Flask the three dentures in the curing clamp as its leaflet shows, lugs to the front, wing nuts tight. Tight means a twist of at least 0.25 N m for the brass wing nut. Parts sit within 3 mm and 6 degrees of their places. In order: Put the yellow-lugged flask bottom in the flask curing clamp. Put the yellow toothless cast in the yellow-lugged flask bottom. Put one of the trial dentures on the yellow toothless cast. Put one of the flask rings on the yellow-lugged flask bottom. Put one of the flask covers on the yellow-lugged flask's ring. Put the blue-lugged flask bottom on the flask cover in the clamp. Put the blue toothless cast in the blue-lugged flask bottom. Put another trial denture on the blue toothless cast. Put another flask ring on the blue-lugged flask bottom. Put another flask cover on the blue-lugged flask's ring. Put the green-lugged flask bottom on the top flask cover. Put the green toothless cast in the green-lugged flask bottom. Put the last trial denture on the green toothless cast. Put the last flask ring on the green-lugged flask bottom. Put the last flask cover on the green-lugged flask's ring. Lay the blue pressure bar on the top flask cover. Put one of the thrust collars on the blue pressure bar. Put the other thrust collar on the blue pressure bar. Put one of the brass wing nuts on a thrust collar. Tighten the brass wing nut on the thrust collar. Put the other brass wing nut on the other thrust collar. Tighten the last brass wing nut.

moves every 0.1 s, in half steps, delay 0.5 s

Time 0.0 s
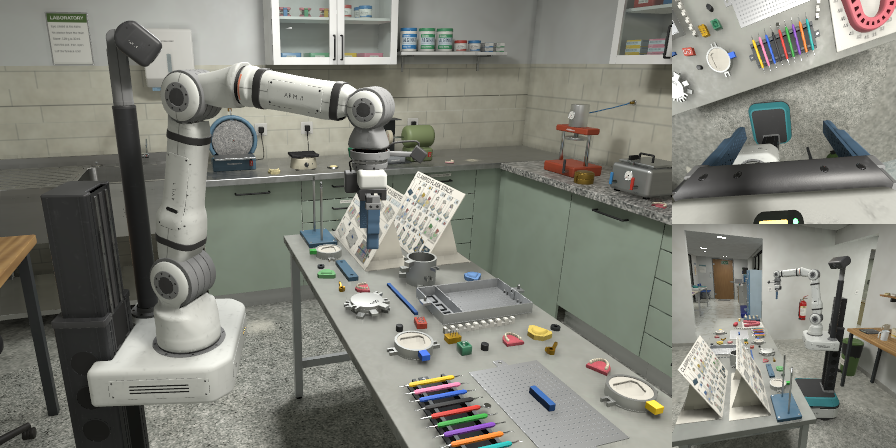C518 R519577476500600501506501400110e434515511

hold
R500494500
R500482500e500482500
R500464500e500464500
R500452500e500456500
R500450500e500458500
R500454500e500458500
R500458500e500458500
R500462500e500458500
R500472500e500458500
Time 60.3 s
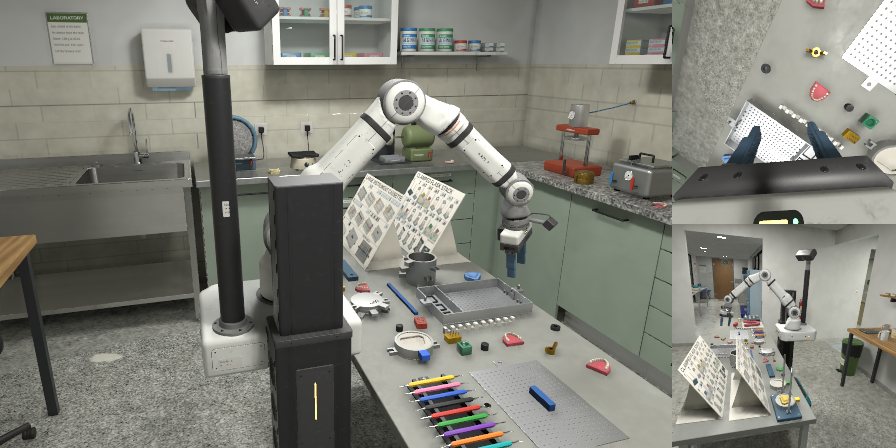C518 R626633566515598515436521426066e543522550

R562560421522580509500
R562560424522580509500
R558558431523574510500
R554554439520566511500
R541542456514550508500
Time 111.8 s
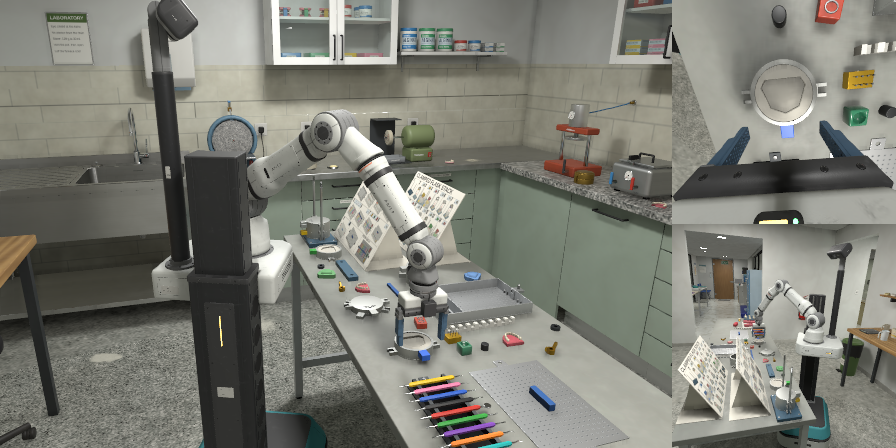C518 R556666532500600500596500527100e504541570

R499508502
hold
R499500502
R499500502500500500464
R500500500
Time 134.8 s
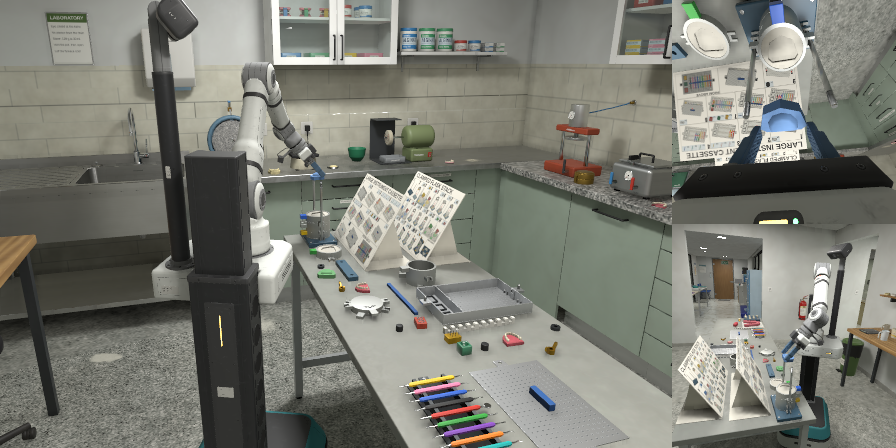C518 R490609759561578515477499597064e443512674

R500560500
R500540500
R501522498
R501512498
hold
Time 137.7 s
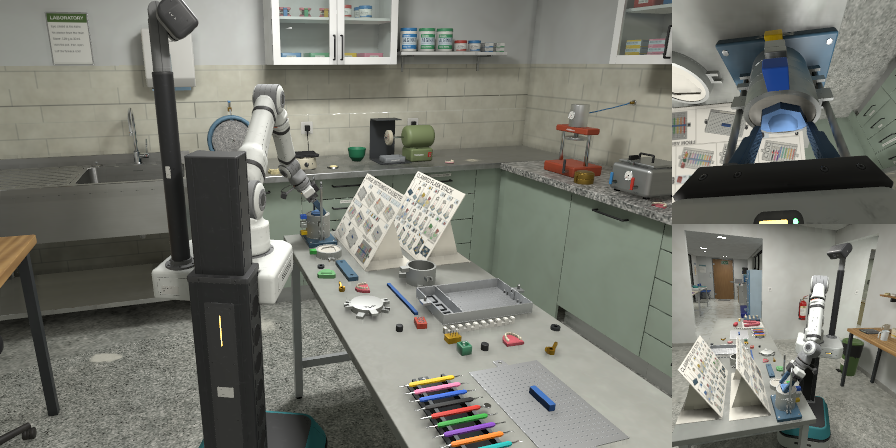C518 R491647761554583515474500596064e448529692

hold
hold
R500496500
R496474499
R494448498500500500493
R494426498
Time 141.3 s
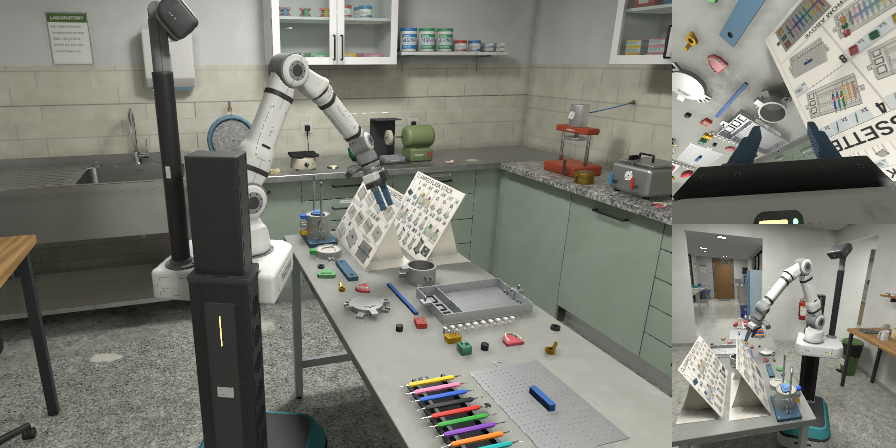C518 R548619676538591482539502592066e470505644

hold
R522512463498508499500
R547524424498516499500
R563532400498520499500
R563532393498522499500
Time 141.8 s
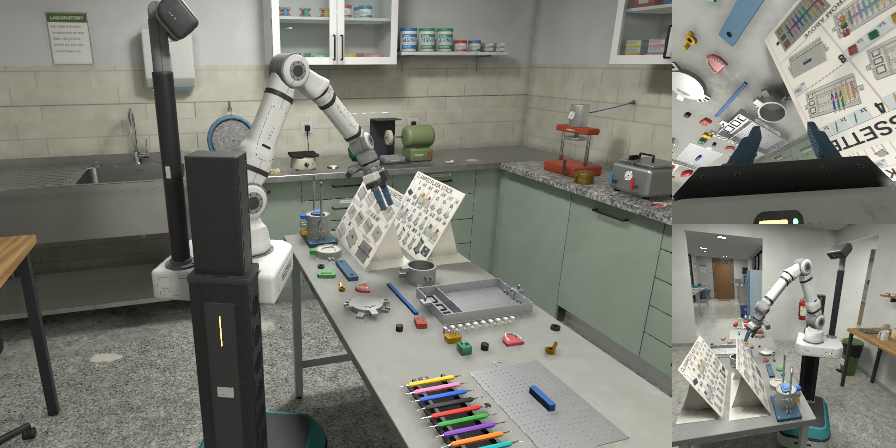C518 R549619676538591482539502592066e470505645

R564534391496522499500
R566534390496524499500
R566536390494524498500
R563536389494522498500
R562536391494522498500
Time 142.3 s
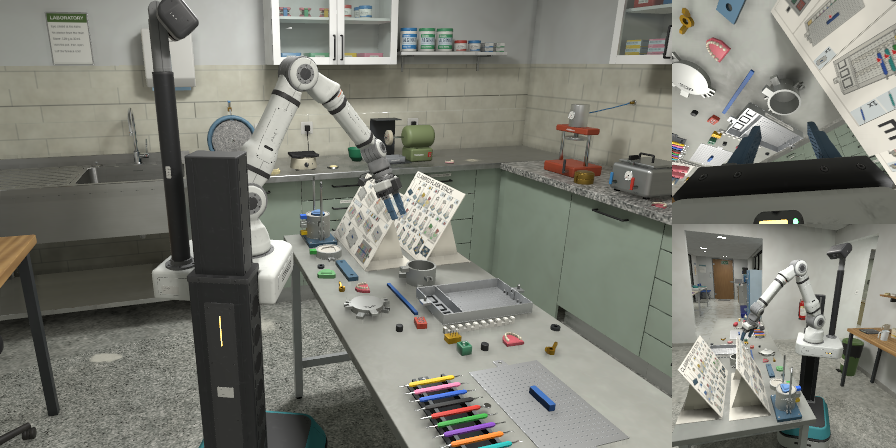C518 R559624660536590476549503587066e477507642

R562536389495522496500
R564538389495522496500
R562538389493522495500
R562538391494522493500
R562538391494522493500
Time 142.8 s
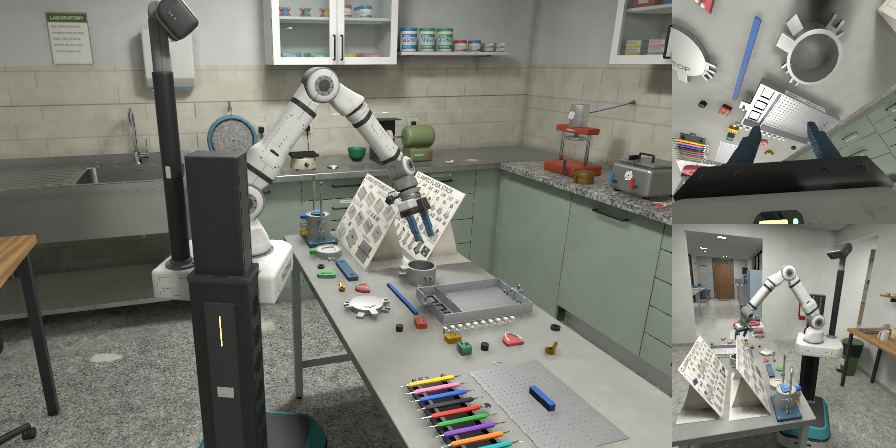C518 R576633631531589466566505575066e493515635

R563538389494522493500
R562540391494522493500
R560542390492520493500
R560542390492520493500
R560542390492520493500
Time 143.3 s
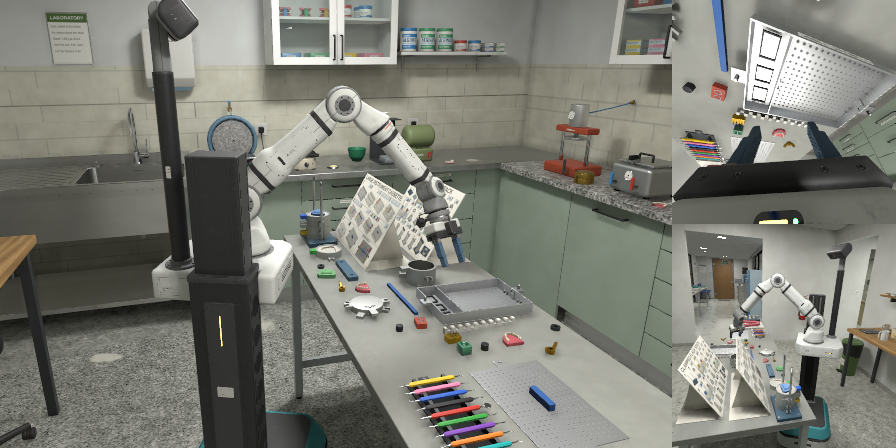C518 R593644602526586457580506559066e509528625

R559542392493520491500
R555542399493518491500
R548538411493516491500
R534530436494512493500
R523522462495508496500
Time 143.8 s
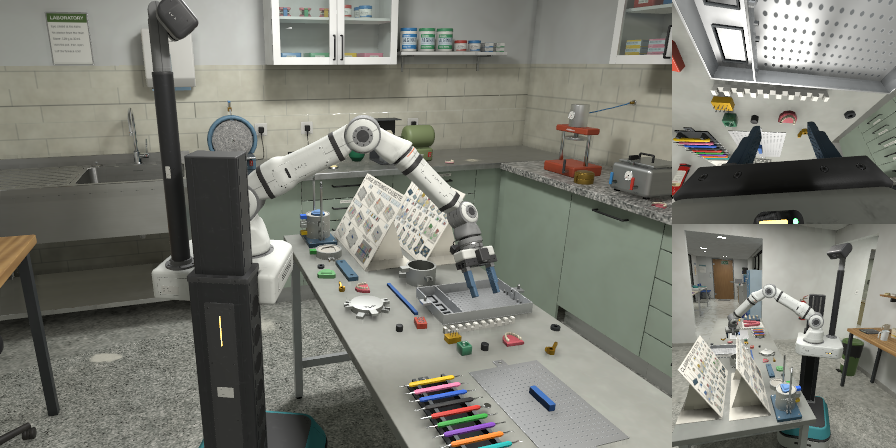C518 R610655572521582447591504542066e523547612

R513510483
hold
hold
hold
hold
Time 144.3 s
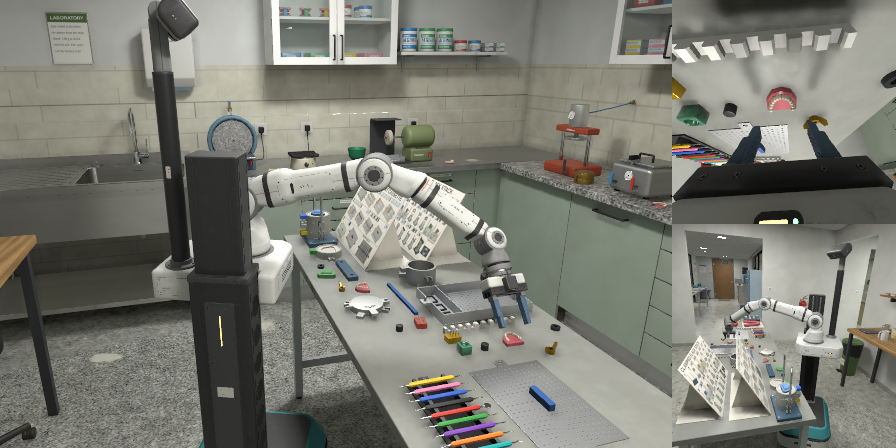C518 R622665549517578440596500528066e532572601

R494516498500506500497
R491532497500510500500
R492542497500508500500
R498536499
R500526500
R500518500
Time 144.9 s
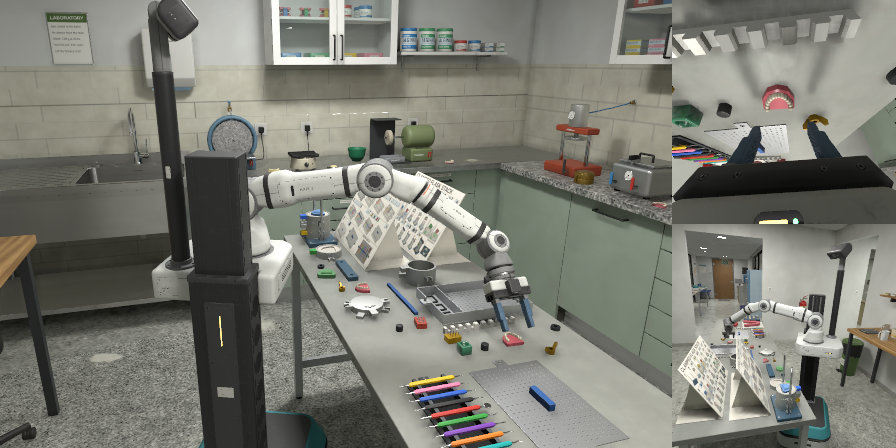C518 R623666548517578439596500527066e533576600

R500508500
hold
hold
R500500500500500500460
R500500500500500500460
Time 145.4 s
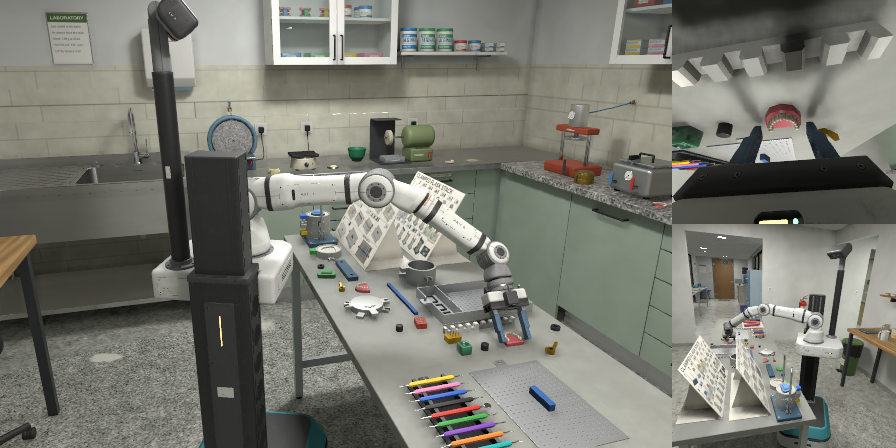C518 R621674548514578439598500522063e534584600

R500500500500500500460
R500500500500500500460
R500500500500500500490
R499500502500500500490
R499500502500500500490
hold
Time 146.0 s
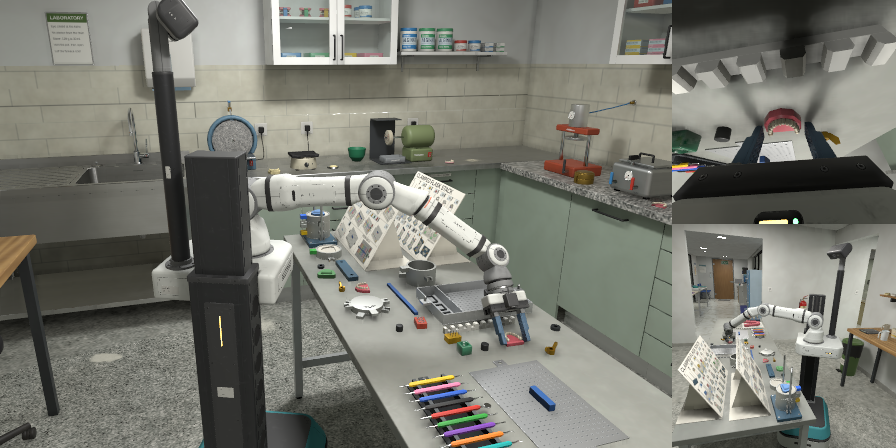C518 R621675548514578439597500522053e534584600

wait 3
R500476500
R500454500
R495442509502498501500
R485448522503494503500
R469452550503490503500
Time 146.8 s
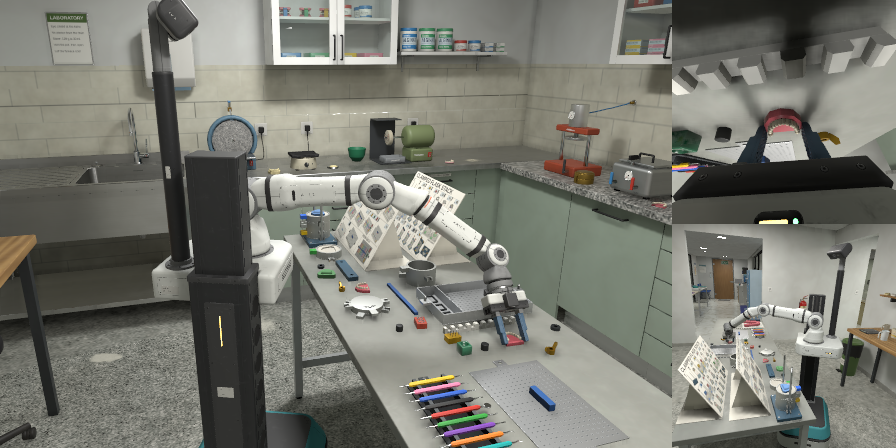C518 R621675548514578439597500522049e534584600

R451454576505486504500
R439454595508482507500
R435456602508480507500
R431458605508480507500
R431456607508480507500
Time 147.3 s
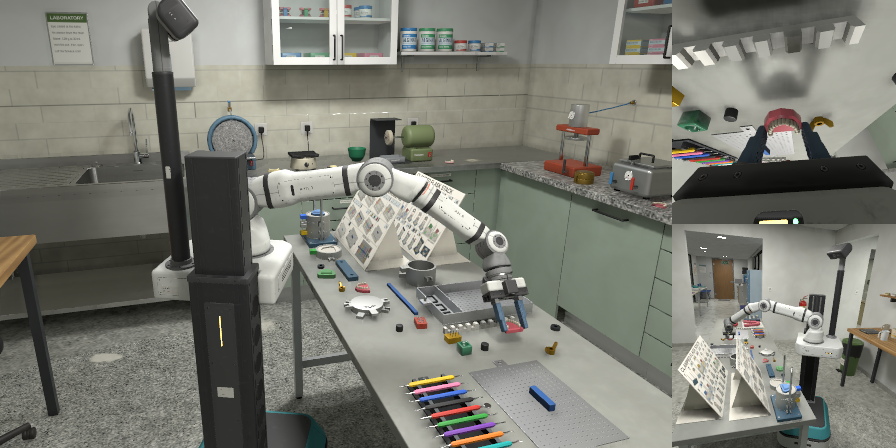C518 R620665550515578440597500524049e532573601

R431458607508480507500
R431460607507480505500
R433458607507480505500
R433458607507480505500
R433458607507478505500
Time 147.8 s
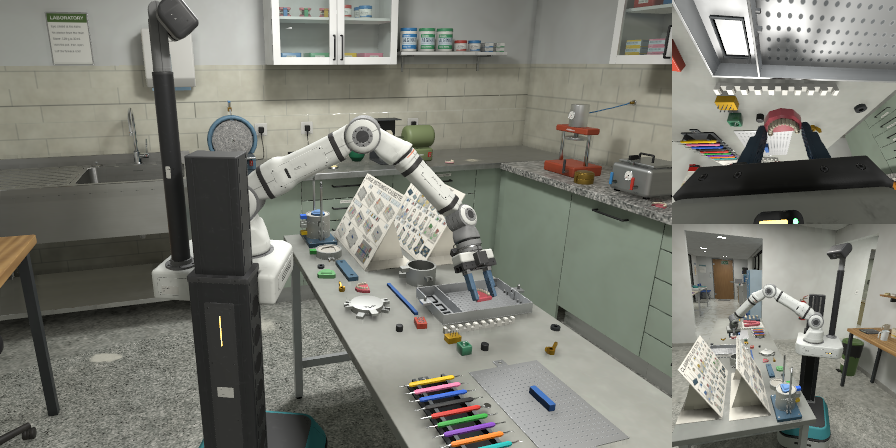C518 R604653574521582447591503540049e522545612

R433458607507478505500
R433458607505478504500
R433458607506478502500
R434458608506478502500
R434458608504478501500
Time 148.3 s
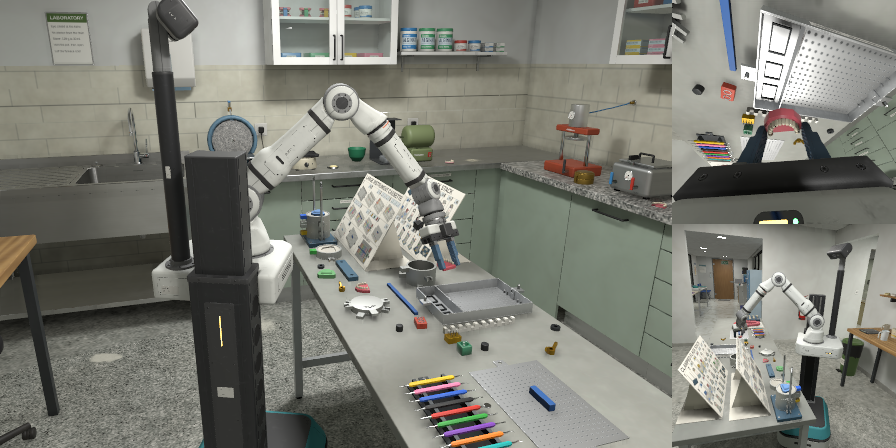C518 R585642602527586456582504557049e506524624

R434458608504478501500
R434458610504478501500
R434456608504478501500
R434456608504478501500
R436456611504478500500
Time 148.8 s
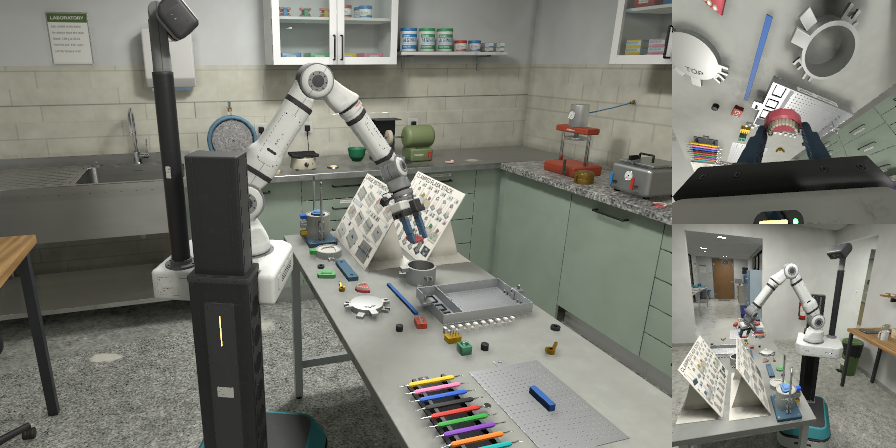C518 R567631630533588466568502573049e487511633

R436458611504478500500
R434458610503478499500
R436456611503478499500
R436456611503478497500
R440460604501480496500
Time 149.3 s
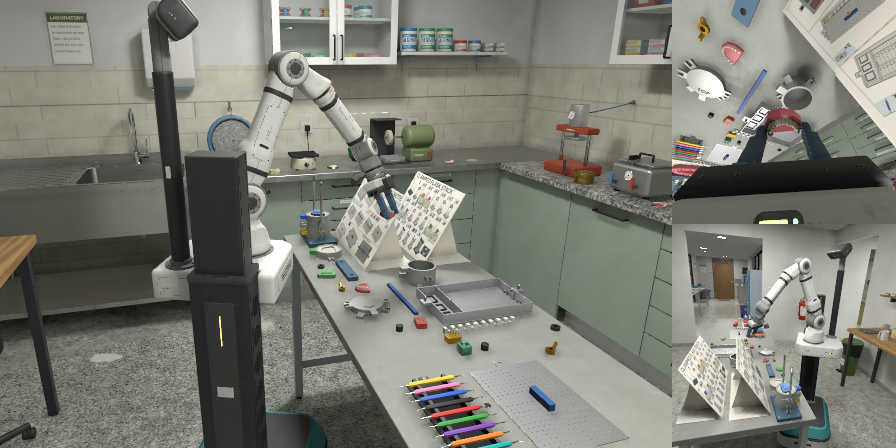C518 R549619659539589476552501585049e468503638

R462474567501486498500
hold
R501498503
hold
R495496509
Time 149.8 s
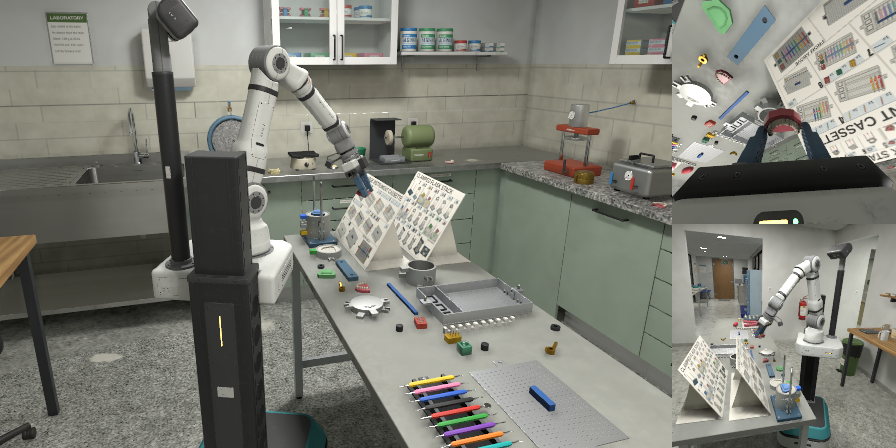C518 R531608687545588486534498594049e455500641

R474482548501492498500
R450468588501482496500
R434462608500478496500
R433462612500478496500
R436464611500478494500
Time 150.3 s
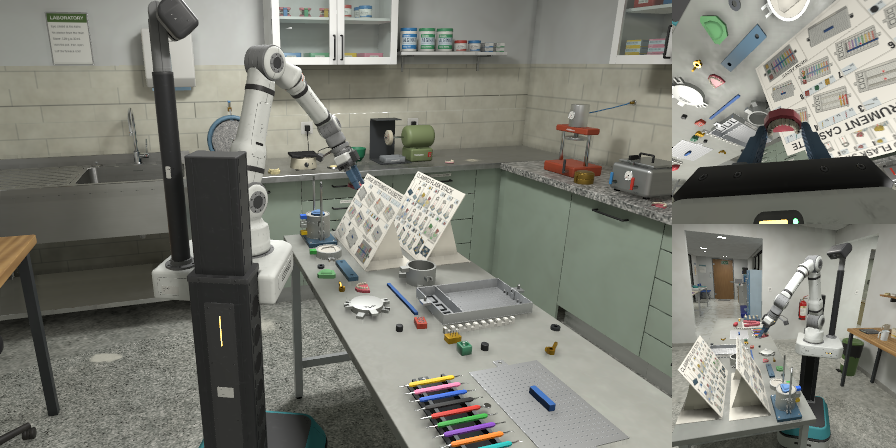C518 R526605695546588489528497596049e453499641

R435468612500478494500
R434476614500478494500
R435486612500480494500
R439506607500480494500
R447528598500480494500
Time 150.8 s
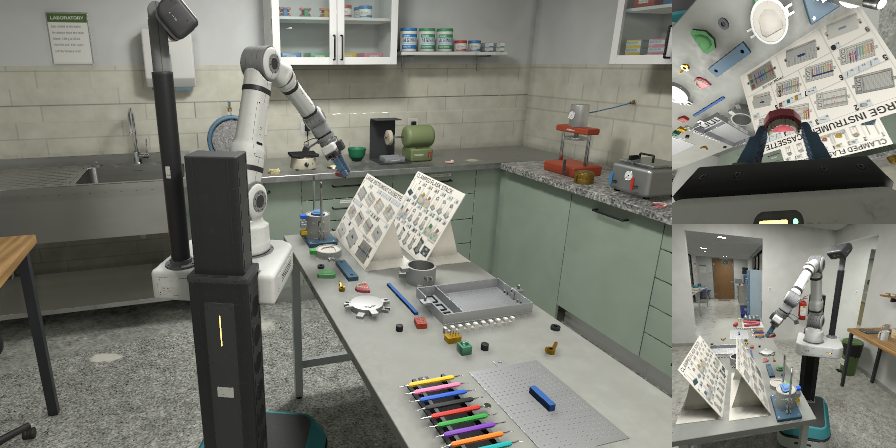C518 R513597717550586496514497599049e449500646

R460560579500480494500
R472586558500482494500
R484602537499482491500
R492608521499482491500
R497604508500484494500
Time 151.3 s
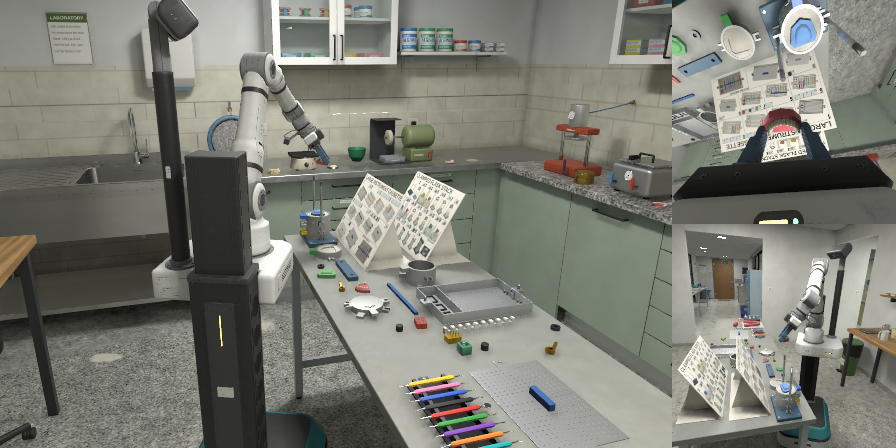C518 R495592746555583506494497600049e445505661

R499598502500488496500
R500590500
R498580499
R499560497
R501538498
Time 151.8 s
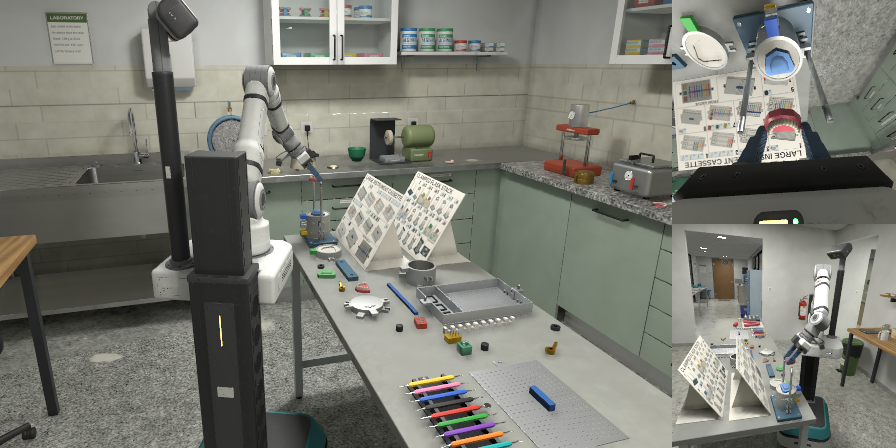C518 R488614761560579514478499597049e443514677

R501522498
R500512500
hold
hold
hold
